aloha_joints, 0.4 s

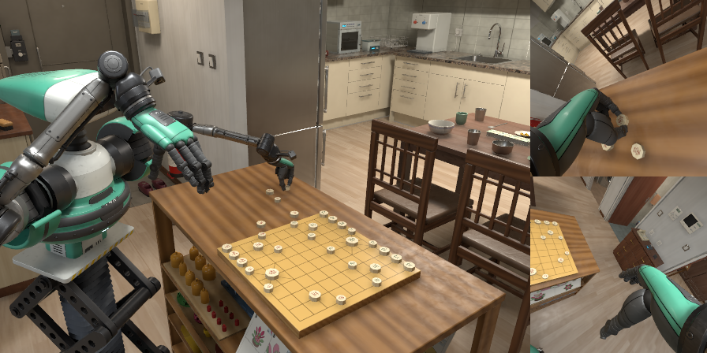R joints 121 45 -64 99 -97 108 -129, 466 -171 428, 0 0 -100, 100 0 0, 96, tips 15 -12 123, 21 106 124, 4 106 125, -13 107 122, -28 104 102. L joints 113 100 -115 97 50 -73 82, 391 647 46, 1 -2 -100, -25 -97 1, 8, tips 15 -32 124, 15 -66 125, 7 -44 67, -9 -40 59, -21 -40 54. Torso joints 253. Base. Camera 892 -798 751, -35 85 -40, 93 37 -2
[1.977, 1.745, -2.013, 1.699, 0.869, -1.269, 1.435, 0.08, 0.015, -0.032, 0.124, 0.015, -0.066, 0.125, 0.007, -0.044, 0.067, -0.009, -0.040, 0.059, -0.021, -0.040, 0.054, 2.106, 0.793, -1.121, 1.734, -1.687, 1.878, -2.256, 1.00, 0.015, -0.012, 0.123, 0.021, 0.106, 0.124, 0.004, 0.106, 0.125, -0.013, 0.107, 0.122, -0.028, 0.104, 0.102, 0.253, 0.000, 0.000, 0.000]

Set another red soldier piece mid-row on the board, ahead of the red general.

[1.932, 1.780, -1.941, 1.914, 0.955, -1.068, 1.039, 0.00, 0.016, -0.046, 0.120, 0.016, -0.054, 0.122, 0.007, -0.044, 0.064, -0.010, -0.041, 0.057, -0.021, -0.041, 0.052, 2.105, 0.794, -1.121, 1.735, -1.687, 1.878, -2.256, 1.00, 0.015, -0.012, 0.123, 0.021, 0.106, 0.124, 0.004, 0.106, 0.125, -0.013, 0.107, 0.122, -0.028, 0.104, 0.102, 0.252, 0.000, 0.000, 0.000]
